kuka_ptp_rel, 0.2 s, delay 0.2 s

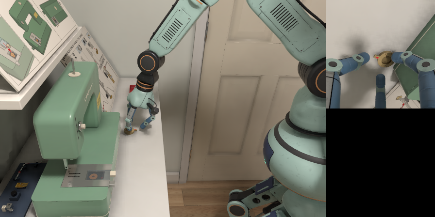R joints -6 35 103 7 21 -21, 526 71 36, 21 8 -97, 92 33 22, 43, tips 0 -30 147, 26 15 147, -25 15 147. Torso joints 260. Base. Camera 226 793 576, 22 -83 -52, -96 -29 5

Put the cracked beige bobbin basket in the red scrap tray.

GRIP(30.5)
SET_thumb({thumb_x 0.0, thumb_y 18.2, thumb_z -13.1})
